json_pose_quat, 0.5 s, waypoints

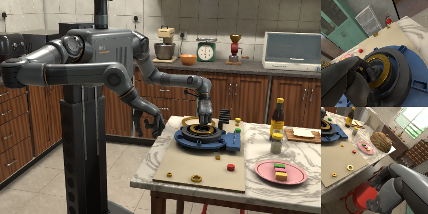R 563 -250 263, 0 0 -100, 71 70 0, 30, tips 17 23 123, 26 70 125, 6 70 124, -13 40 66. L 406 339 85, -2 -1 -100, -74 68 1, 5, tips 16 -30 108, 25 -58 109, 6 -45 64, -14 -42 57. Base. Camera 1270 -1042 681, -61 74 -29, 77 64 2
{"right": {"position": [0.563, -0.250, 0.263], "rotation": [0.001, 0.387, 0.922, -0.002], "gripper": 0.030, "thumb": [0.017, 0.023, 0.123], "index": [0.026, 0.070, 0.125], "middle": [0.006, 0.070, 0.124], "ring": [-0.013, 0.040, 0.066]}, "left": {"position": [0.406, 0.339, 0.085], "rotation": [0.010, 0.403, -0.915, -0.002], "gripper": 0.005, "thumb": [0.016, -0.030, 0.108], "index": [0.025, -0.058, 0.109], "middle": [0.006, -0.045, 0.064], "ring": [-0.014, -0.042, 0.057]}, "base": [0.000, 0.000, 0.000]}

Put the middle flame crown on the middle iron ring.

{"right": {"position": [0.564, -0.250, 0.263], "gripper": 0.031, "thumb": [0.016, 0.023, 0.123], "ring": [-0.013, 0.040, 0.067]}, "left": {"gripper": 0.014, "thumb": [0.017, -0.026, 0.107], "index": [0.026, -0.068, 0.109], "middle": [0.006, -0.043, 0.070], "ring": [-0.013, -0.041, 0.062]}}
